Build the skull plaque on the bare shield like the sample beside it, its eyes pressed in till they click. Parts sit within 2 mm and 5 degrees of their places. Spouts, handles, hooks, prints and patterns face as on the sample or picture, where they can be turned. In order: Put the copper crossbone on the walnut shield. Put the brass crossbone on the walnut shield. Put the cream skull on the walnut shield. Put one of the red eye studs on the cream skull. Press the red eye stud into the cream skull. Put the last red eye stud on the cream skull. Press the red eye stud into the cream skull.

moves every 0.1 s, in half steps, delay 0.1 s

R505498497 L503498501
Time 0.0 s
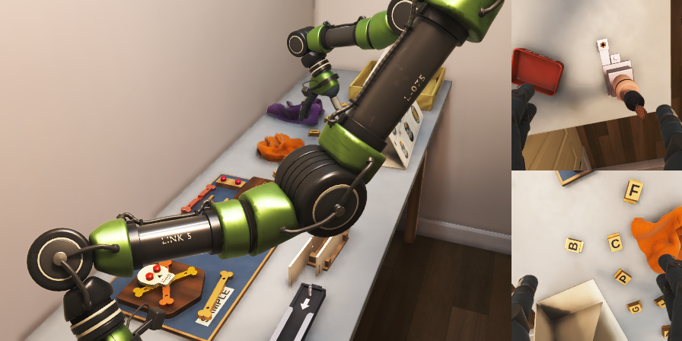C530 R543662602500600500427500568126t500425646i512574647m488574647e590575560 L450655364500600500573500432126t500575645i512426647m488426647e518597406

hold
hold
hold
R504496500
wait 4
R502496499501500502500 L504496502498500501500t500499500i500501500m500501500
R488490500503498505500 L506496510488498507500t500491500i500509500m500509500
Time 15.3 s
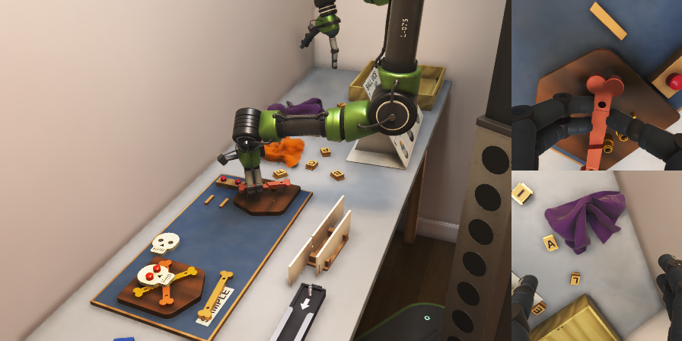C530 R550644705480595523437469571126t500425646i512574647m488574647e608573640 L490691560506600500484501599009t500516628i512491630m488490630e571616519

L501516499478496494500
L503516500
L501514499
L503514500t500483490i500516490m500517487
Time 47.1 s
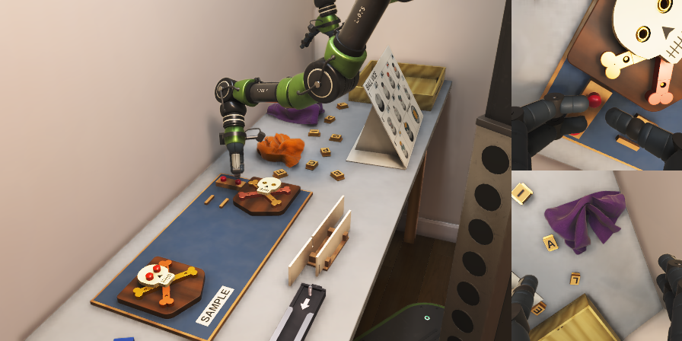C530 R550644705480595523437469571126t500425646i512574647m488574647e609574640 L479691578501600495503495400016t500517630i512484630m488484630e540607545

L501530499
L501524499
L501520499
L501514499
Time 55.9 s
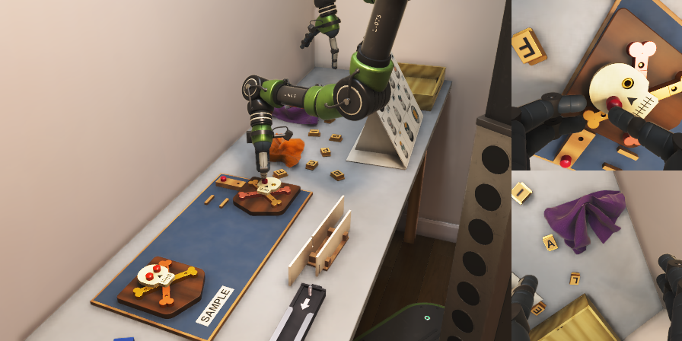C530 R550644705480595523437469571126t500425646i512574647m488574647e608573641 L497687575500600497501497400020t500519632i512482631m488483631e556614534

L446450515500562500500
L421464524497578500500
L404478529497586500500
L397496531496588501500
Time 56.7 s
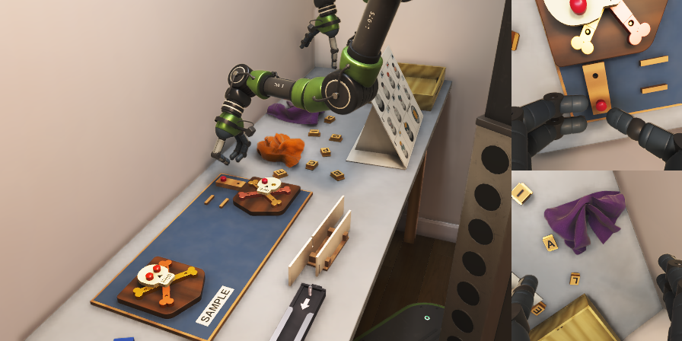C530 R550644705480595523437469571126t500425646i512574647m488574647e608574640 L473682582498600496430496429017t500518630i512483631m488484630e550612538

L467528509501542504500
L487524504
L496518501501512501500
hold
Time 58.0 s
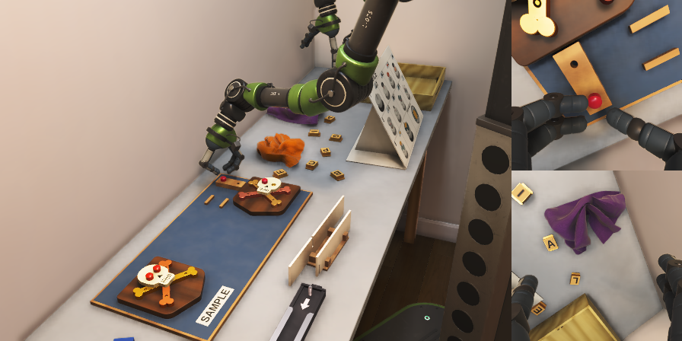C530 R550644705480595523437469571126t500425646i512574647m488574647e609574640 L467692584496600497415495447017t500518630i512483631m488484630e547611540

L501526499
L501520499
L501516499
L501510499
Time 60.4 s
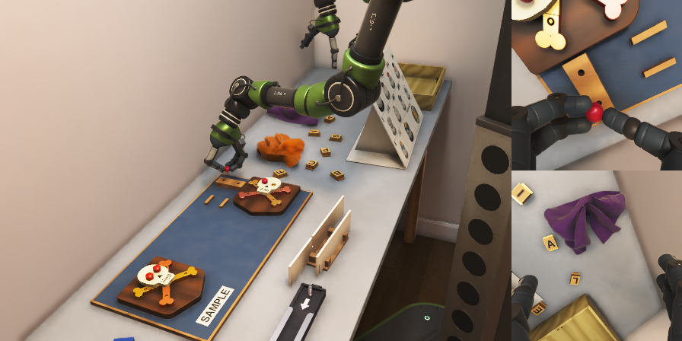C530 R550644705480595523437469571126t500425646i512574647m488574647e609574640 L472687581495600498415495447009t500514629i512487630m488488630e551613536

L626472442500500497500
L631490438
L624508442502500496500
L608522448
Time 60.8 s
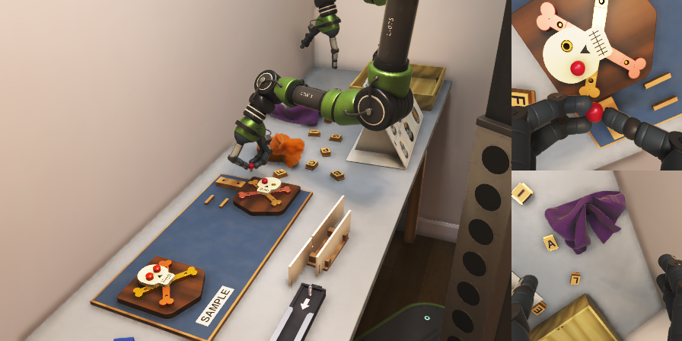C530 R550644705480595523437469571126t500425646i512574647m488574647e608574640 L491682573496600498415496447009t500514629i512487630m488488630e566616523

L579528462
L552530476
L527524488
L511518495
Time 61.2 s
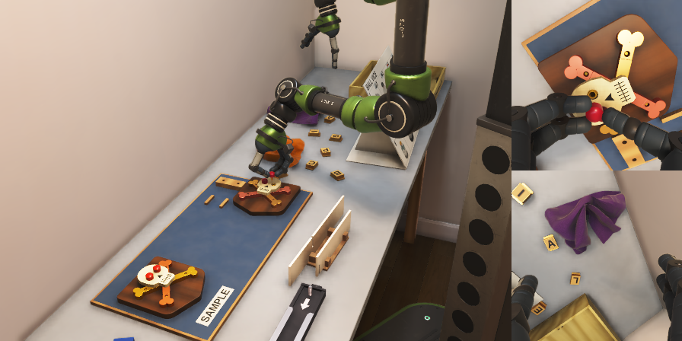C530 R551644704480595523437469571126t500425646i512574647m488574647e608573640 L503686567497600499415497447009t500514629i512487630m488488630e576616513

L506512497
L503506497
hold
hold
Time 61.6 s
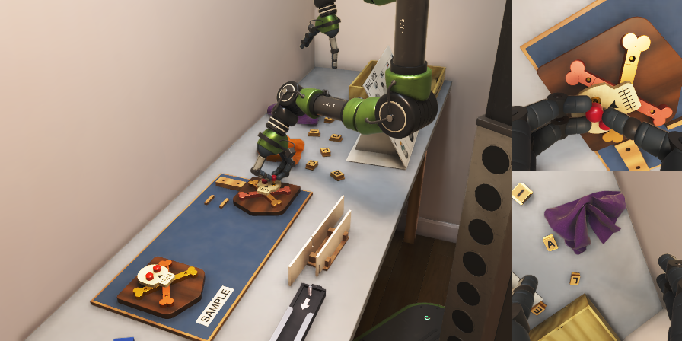C530 R550644705480595523437469571126t500425646i512574647m488574647e608573640 L504688567498600499415497447009t500514629i512487630m488488630e576616513

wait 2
L500498497499500499500
L500500497
L500502497
L501504499
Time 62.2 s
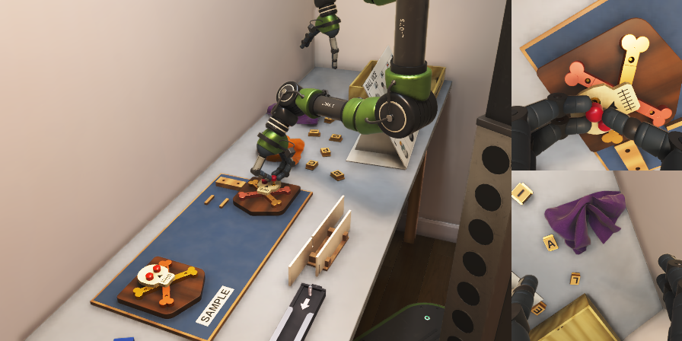C530 R550644705480595523437469571126t500425646i512574647m488574647e608573640 L504688567498600498415498447009t500514629i512487630m488488630e576616513

L501506499
L501506499
L501506499
hold
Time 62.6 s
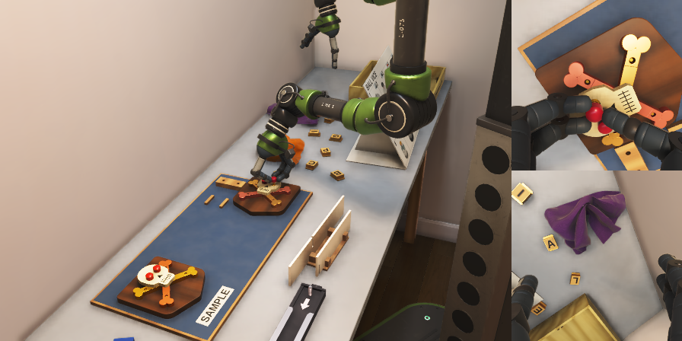C530 R550644705480595523437469571126t500425646i512574647m488574647e608573640 L504689567498600498415498447009t500514629i512487630m488488630e576616513

hold
Lm500501500
hold
hold
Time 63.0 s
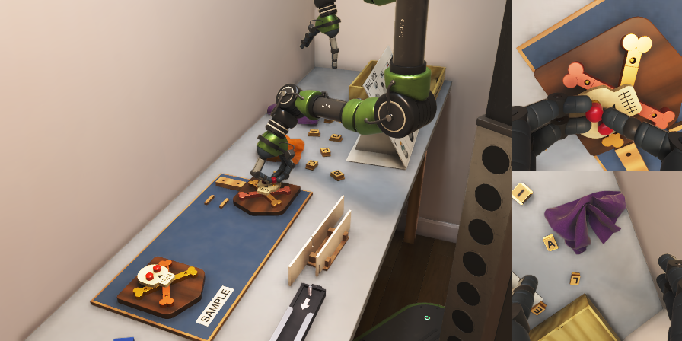C530 R550644705480595523437469571126t500425646i512574647m488574647e608573640 L504690567498600498415498447009t500514629i512487630m488488630e576616513

L501504499
L501508499
L501512499
L501510499t500499499
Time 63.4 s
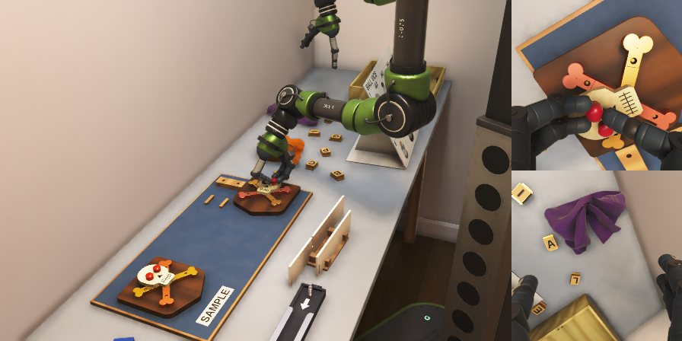C530 R550644705480595523437469571126t500425646i512574647m488574647e608573640 L504691567498600498415498447009t500514629i512487630m488488631e576616513

Li500501500m500501500
Lt500501500i500499500m500499500
L504498499t500502500i500498500m500498500
L506496500t500504500i500496500m500496500
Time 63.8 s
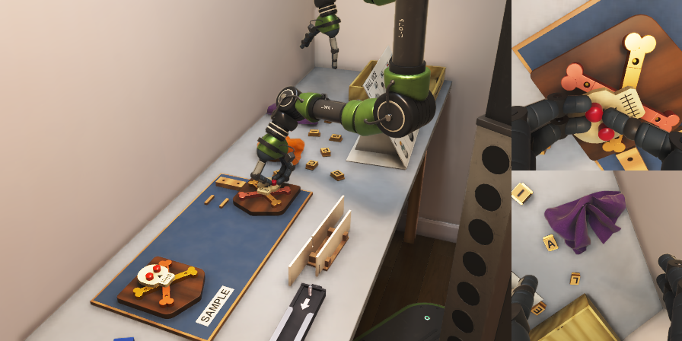C530 R550644705480595523437469571126t500425646i512574647m488574647e608573640 L504692567498600498415498447011t500514629i512486631m488488631e575616514

L507486502t500505500i500495500m500495500
L507478502i500497500m500495500
L508474503m500497500
L511478506
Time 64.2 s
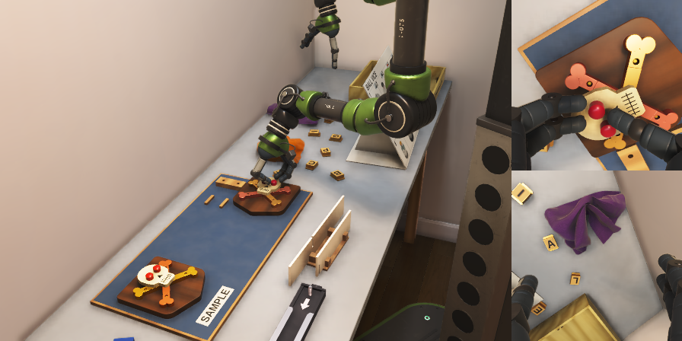C530 R550644705480595523437469571126t500425646i512574647m488574647e608573640 L504690567498600498415498447020t500519629i512482631m488482631e576616513

L518486508
L521492511
L520498509
L515504508
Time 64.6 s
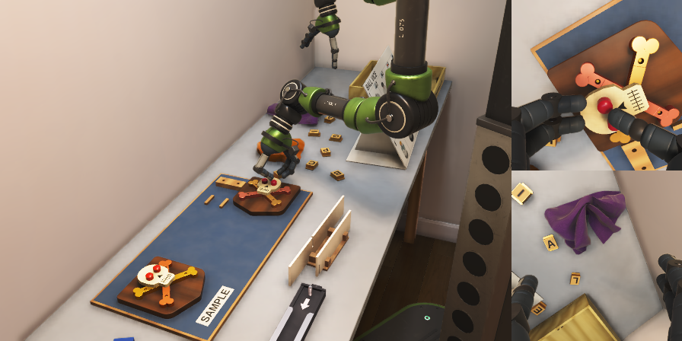C530 R550644705480595523437469571126t500425646i512574647m488574647e608573640 L507688568498600498415498447021t500520629i512482631m488482631e576616512

L510508505
L504512502
L503514500
L501516499
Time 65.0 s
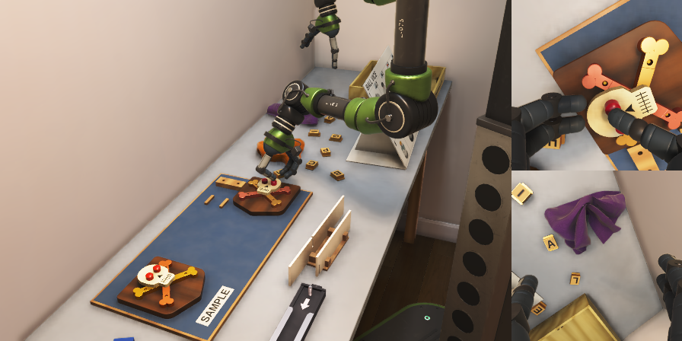C530 R550644705480595523437469571126t500425646i512574647m488574647e608573640 L508689569498600498415498447021t500519629i512482631m488482631e576616512

L503520497
L503526497t500501502
L504526499
L504528499t500502504
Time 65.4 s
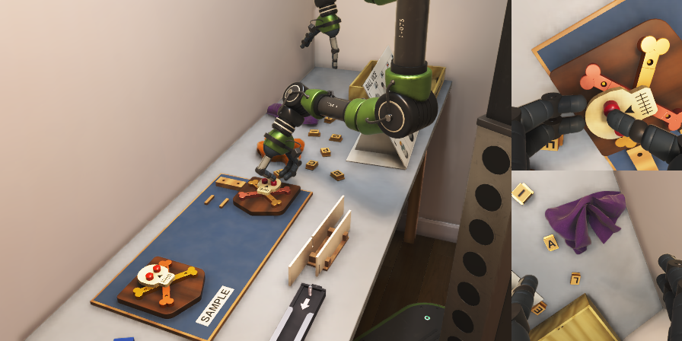C530 R551644704480595523437469571126t500425646i512574647m488574647e608573640 L508690569497600498415497447019t500518626i512482631m488482631e576616513

L506526500
Lt500503506
L506524500502500496500t500504507
Lt500505508
hold
Lt500506509
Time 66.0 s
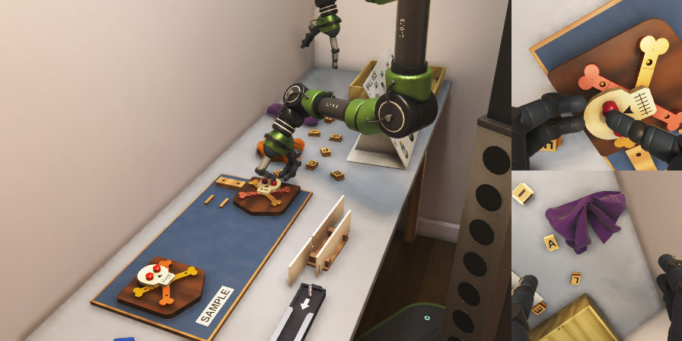C530 R551644704480595523437469571126t500425646i512574647m488574647e608573641 L507690569496600498415496447018t500517626i512482631m488482631e575616513

hold
L507520502t500507509
L506512500t500508509
L506498500t500508509
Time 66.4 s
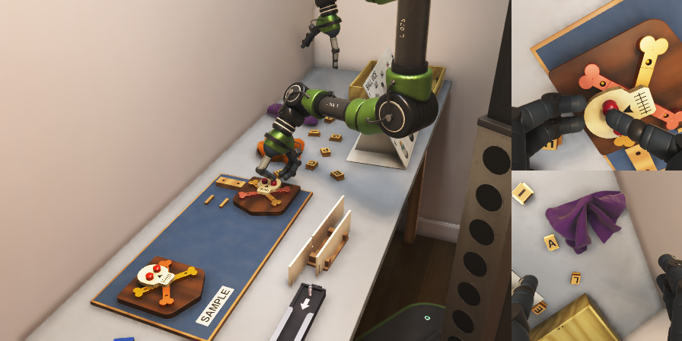C530 R551643704480595523437469571126t500425646i512574647m488574647e608572641 L508690569496600498416496447019t500517628i512482631m488482631e575616513

L504484499t500512508i500496500m500496500
L503468497t500523505i500487500m500488500
L503452492t500535509i500480509m500480509
L508428476t500521509i500482513m500482513
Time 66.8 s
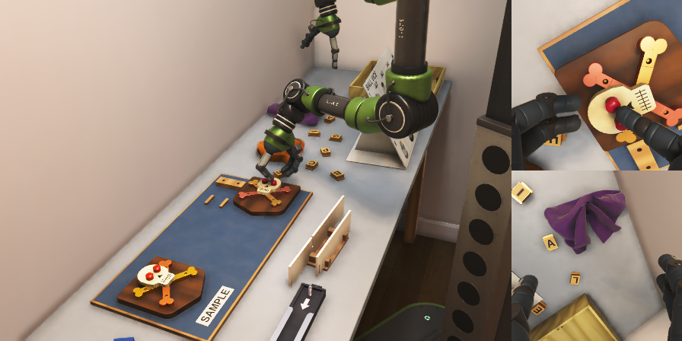C530 R551644705480595523437469571126t500425646i512574647m488574647e608573641 L508687570498600498415497447042t500533636i512475631m488475631e576616512

L514410457t500507507i500489511
L519400436t500496503i500493506m500493506
L525402419t500495501i500497503
L526418410
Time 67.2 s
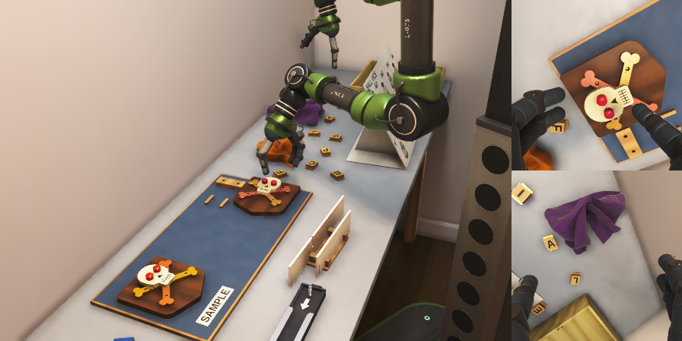C530 R550644704480595523437469571126t500425646i512574647m488574647e608574640 L510673563498600499415498447072t500546644i512458644m488458644e580615507

L526436410
L521458426
L516474444
L511488468
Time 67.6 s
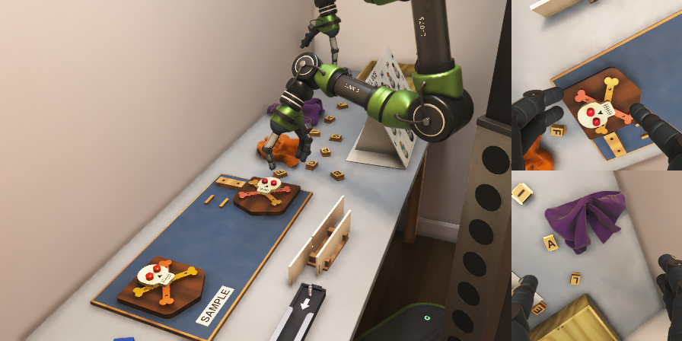C530 R550644704480595523437469571126t500425646i512574647m488574647e608573640 L513664550498600499415498447071t500544644i512457645m488457645e590612500

hold
hold
hold
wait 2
L503500497
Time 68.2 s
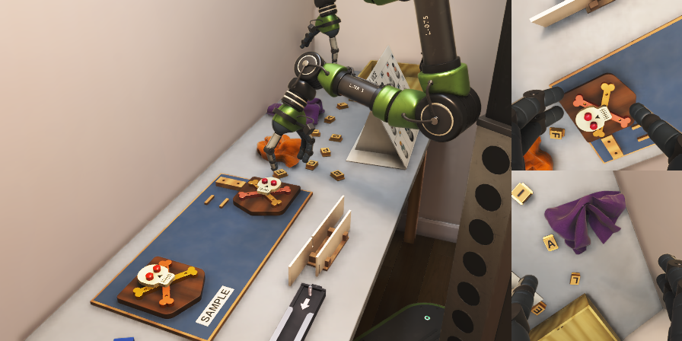C530 R550644705480595523437469571126t500425646i512574647m488574647e608573640 L514663547498600499415498447071t500544644i512457645m488457645e593611498

L502500496
hold
hold
L501500499
hold
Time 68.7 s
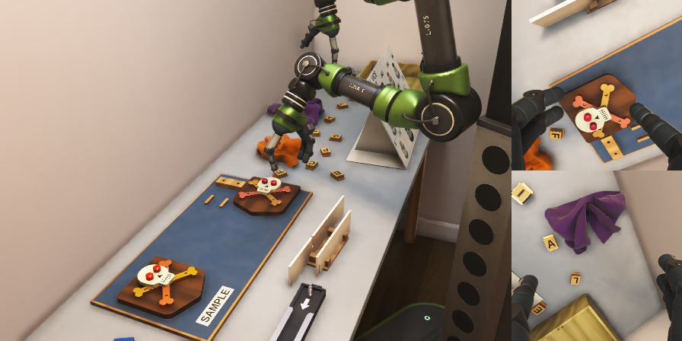C530 R550644705480595523437469571126t500425646i512574647m488574647e608573640 L514663547498600499415498447071t500544644i512457645m488457645e593611498

hold
hold
hold
hold
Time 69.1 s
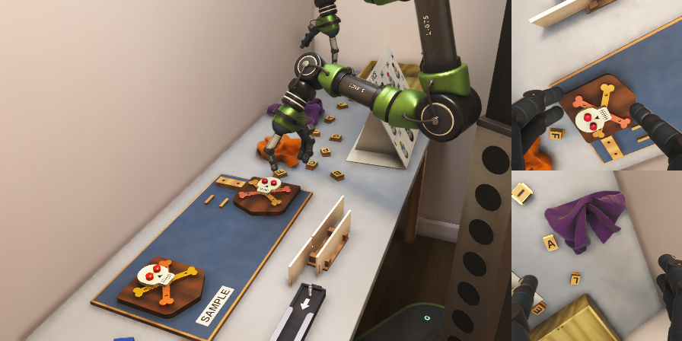C530 R550644705480595523437469571126t500425646i512574647m488574647e608573640 L514663547498600499415498447071t500544644i512457645m488457645e593611498

hold
hold
hold
hold
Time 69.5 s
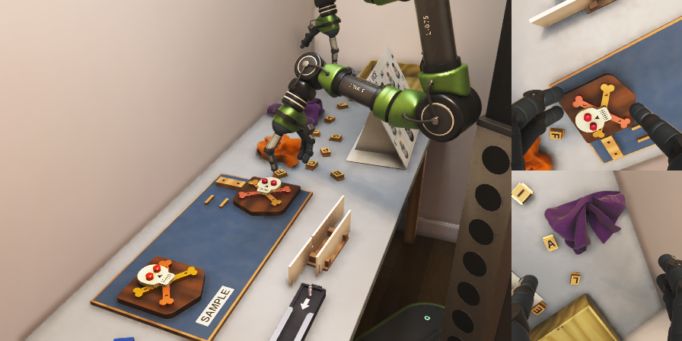C530 R550644705480595523437469571126t500425646i512574647m488574647e608573640 L514663547498600499415498447071t500544644i512457645m488457645e593611498

done
